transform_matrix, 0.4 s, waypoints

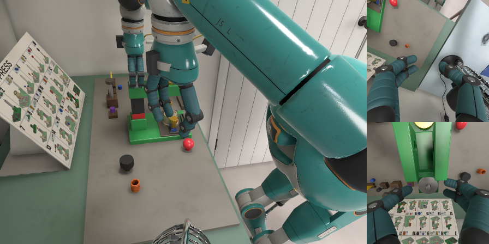R 556 -187 210, 2 0 -100, -4 100 0, 60, tips 0 -39 137, 12 38 138, -12 38 139. L 501 177 324, -3 -2 -100, -44 90 -1, 43, tips 0 31 145, 12 -30 147, -12 -29 146. Base. Camera 565 535 599, -18 -78 -61, -98 18 5
right matrix: -0.999 -0.036 0.016 0.556 -0.036 0.999 -0.004 -0.187 -0.015 -0.004 -1.000 0.210; gripper: 0.060; thumb: 0.000 -0.039 0.137; index: 0.012 0.038 0.138; middle: -0.012 0.038 0.139
left matrix: -0.898 -0.440 -0.028 0.501 -0.439 0.898 -0.020 0.177 0.034 -0.005 -0.999 0.324; gripper: 0.043; thumb: 0.000 0.031 0.145; index: 0.012 -0.030 0.147; middle: -0.012 -0.029 0.146
base: 0.000 0.000 0.000

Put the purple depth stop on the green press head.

right matrix: -0.988 -0.155 0.010 0.573 -0.155 0.988 0.000 -0.205 -0.010 -0.001 -1.000 0.233; middle: -0.012 0.038 0.138
left matrix: -0.898 -0.439 -0.030 0.501 -0.439 0.898 -0.018 0.177 0.035 -0.003 -0.999 0.324; index: 0.012 -0.029 0.147
